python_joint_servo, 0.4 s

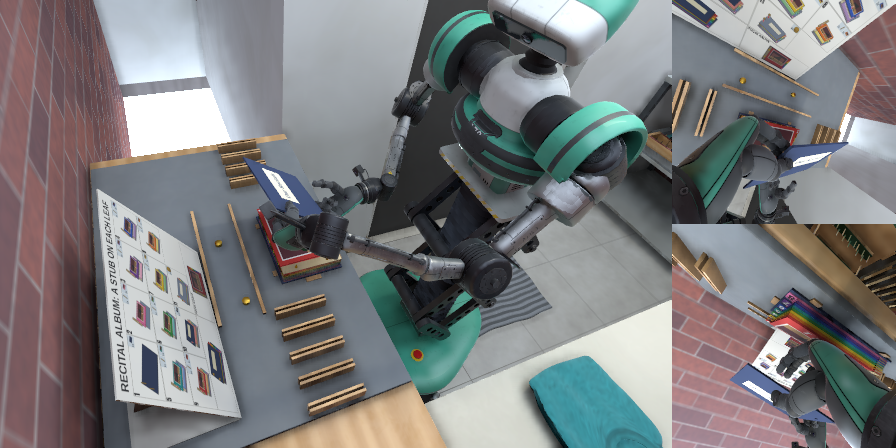R joints -1 34 -49 112 -79 -51 -72, 448 -123 135, 78 -4 62, 62 14 -77, 26, tips 15 26 124, 24 67 125, 6 67 125, -10 41 66, -21 39 60. L joints 49 12 -20 75 68 -92 84, 557 6 234, -29 -94 -19, -50 -2 86, 0, tips 14 -40 125, 23 -54 126, 5 -54 125, -10 -43 56, -22 -41 51. Torso joints 322. Base. Camera 757 578 868, -33 -59 -74, -92 38 11
right.servo_j([-0.014, 0.596, -0.856, 1.963, -1.381, -0.882, -1.264])
right.gripper.move(0.026)
right.move_thumb(0.015, 0.026, 0.124)
right.move_index(0.024, 0.067, 0.125)
right.move_middle(0.006, 0.067, 0.125)
right.move_ring(-0.010, 0.041, 0.066)
right.move_little(-0.021, 0.039, 0.060)
left.servo_j([0.848, 0.204, -0.341, 1.312, 1.182, -1.598, 1.475])
left.gripper.move(0.000)
left.move_thumb(0.014, -0.040, 0.125)
left.move_index(0.023, -0.054, 0.126)
left.move_middle(0.005, -0.054, 0.125)
left.move_ring(-0.010, -0.043, 0.056)
left.move_little(-0.022, -0.041, 0.051)
torso.move(0.322)
base.move(0.000, 0.000, 0.000)

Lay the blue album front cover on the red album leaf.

right.servo_j([0.046, 0.578, -0.825, 1.951, -1.321, -0.834, -1.285])
right.move_index(0.024, 0.068, 0.125)
left.servo_j([0.848, 0.204, -0.340, 1.312, 1.184, -1.598, 1.474])
left.move_thumb(0.017, -0.067, 0.113)
left.move_index(0.021, -0.040, 0.119)
left.move_middle(0.006, -0.044, 0.120)
left.move_ring(-0.011, -0.043, 0.056)
left.move_little(-0.021, -0.041, 0.051)
